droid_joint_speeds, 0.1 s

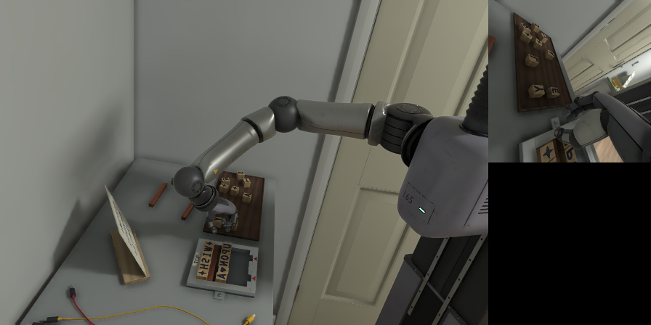R joints 82 41 70 70 103 103 13, 440 -260 858, -6 -1 -100, -97 -25 6, 20, tips 13 23 104, 20 56 105, 5 56 105, -8 34 56. Torso joints 823. Base. Camera 681 500 1495, -30 -82 -48, -95 27 14

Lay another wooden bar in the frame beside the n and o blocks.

[0.07, 0.08, -0.06, 0.18, -0.44, 0.04, -0.58, 0.74, 0.000, 0.000, 0.000, 0.000, 0.000, 0.000, 0.000, 0.000, 0.000, 0.000, 0.000, 0.000, -0.006, 0.000, 0.000, 0.00]
